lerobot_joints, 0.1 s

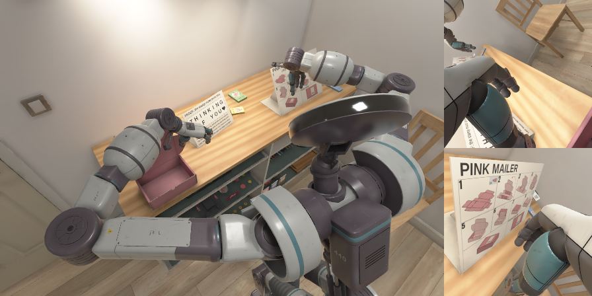R joints 123 59 -87 103 57 -111 91, 737 -437 1067, -15 -9 -98, 50 -86 0, 60, tips 21 18 153, 30 98 155, 6 99 155. L joints 135 69 -102 118 119 -55 -67, 627 219 1054, 34 -7 -94, 19 98 0, 93, tips 21 -1 153, 30 -114 155, 6 -115 154. Torso joints 416. Base. Camera -81 422 1839, 59 -28 -75, -45 -90 -1
{"right_j1.pos": 123.2, "right_j2.pos": 59.4, "right_j3.pos": -86.6, "right_j4.pos": 102.8, "right_j5.pos": 57.2, "right_j6.pos": -111.0, "right_j7.pos": 91.1, "right_grip.pos": 50, "right_thumb_x.pos": 21.3, "right_thumb_y.pos": 18.0, "right_thumb_z.pos": 153.0, "right_index_x.pos": 29.7, "right_index_y.pos": 97.9, "right_index_z.pos": 154.6, "right_middle_x.pos": 5.9, "right_middle_y.pos": 98.7, "right_middle_z.pos": 154.7, "left_j1.pos": 134.8, "left_j2.pos": 69.5, "left_j3.pos": -101.6, "left_j4.pos": 118.0, "left_j5.pos": 119.1, "left_j6.pos": -54.7, "left_j7.pos": -67.2, "left_grip.pos": 78, "left_thumb_x.pos": 21.2, "left_thumb_y.pos": -1.0, "left_thumb_z.pos": 153.1, "left_index_x.pos": 30.1, "left_index_y.pos": -114.5, "left_index_z.pos": 154.6, "left_middle_x.pos": 5.6, "left_middle_y.pos": -114.6, "left_middle_z.pos": 154.1, "t1.pos": 415.6, "forward.pos": 0.0, "left.pos": 0.0, "turn_left.pos": 0.0}

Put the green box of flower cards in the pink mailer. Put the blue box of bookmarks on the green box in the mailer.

{"right_j1.pos": 123.2, "right_j2.pos": 59.3, "right_j3.pos": -86.7, "right_j4.pos": 102.7, "right_j5.pos": 57.2, "right_j6.pos": -111.0, "right_j7.pos": 91.0, "right_grip.pos": 51, "right_thumb_x.pos": 21.5, "right_thumb_y.pos": 18.6, "right_thumb_z.pos": 153.0, "right_index_x.pos": 29.7, "right_index_y.pos": 97.8, "right_index_z.pos": 154.6, "right_middle_x.pos": 5.9, "right_middle_y.pos": 98.7, "right_middle_z.pos": 154.7, "left_j1.pos": 134.8, "left_j2.pos": 69.4, "left_j3.pos": -101.6, "left_j4.pos": 117.9, "left_j5.pos": 119.1, "left_j6.pos": -54.7, "left_j7.pos": -67.3, "left_grip.pos": 78, "left_thumb_x.pos": 21.3, "left_thumb_y.pos": -1.6, "left_thumb_z.pos": 153.1, "left_index_x.pos": 30.1, "left_index_y.pos": -115.1, "left_index_z.pos": 154.6, "left_middle_x.pos": 5.6, "left_middle_y.pos": -114.8, "left_middle_z.pos": 154.1, "t1.pos": 415.6, "forward.pos": 21.7, "left.pos": -36.0, "turn_left.pos": -1.2}
